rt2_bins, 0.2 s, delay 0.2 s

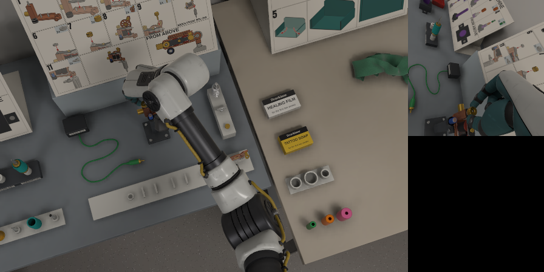R 580 -434 220, 0 0 -100, 91 40 0, 3, tips 13 35 125, 17 59 125, 7 45 69, -10 41 63, -22 41 56. Base. Camera 200 -209 1327, 19 -22 -96, -75 -66 0

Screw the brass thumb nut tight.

0 128 128 128 128 128 128 229 127 121 129 127 135 129 128 128 128 128 128 128 128 128 128 128 128 128
